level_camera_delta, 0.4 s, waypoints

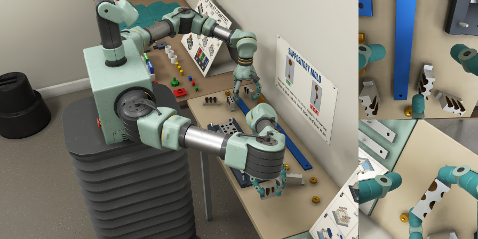R 200 1040 949, 12 91 -41, -25 42 87, 53, tips 0 -30 144, 34 15 146, -34 15 146. L 169 1068 1514, -8 99 -12, -59 -15 -80, 85, tips 0 50 147, 44 -25 147, -44 -25 146. Base. Camera 1164, -6 61 79, 100 10 0

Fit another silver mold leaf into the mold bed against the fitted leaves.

R499499501500500500485t500501500i488497497m512497497 L521508623512549488501t500501500i500500500m499500500 B500500500
